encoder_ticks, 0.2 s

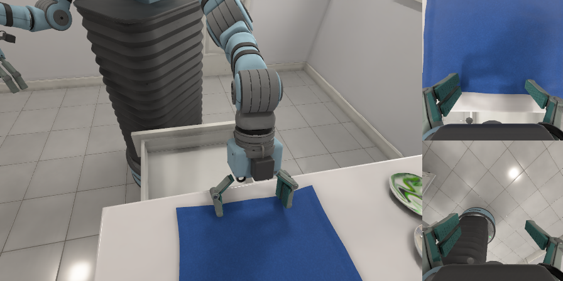R joints 34 0 82 0 -115 0, 454 -212 839, 0 0 -100, 0 -100 0, 120. L joints 38 52 43 33 -73 10, 413 656 870, 23 27 -94, 71 -71 -3, 119. Torso joints 353. Camera 631 682 1270, -59 -35 -73, -54 84 4
2433,2048,2975,2047,737,2048,120,2480,2635,2532,2424,1215,2163,119,353

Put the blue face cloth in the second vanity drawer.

2434,2048,2974,2048,736,2048,120,2509,2618,2472,2398,1257,2140,119,353
